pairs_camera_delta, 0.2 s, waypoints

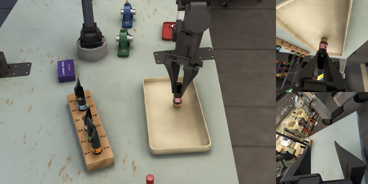R -487 -6 859, 56 71 -43, -71 68 18, 75. L 107 -4 922, -27 96 9, 91 28 -31, 22. Camera 681, -2 -74 -67

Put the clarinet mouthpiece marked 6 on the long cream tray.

L: position x=+0 y=+3 z=+1 rotation rx=+0.1 ry=-0.1 rz=+0.1 grip=-5
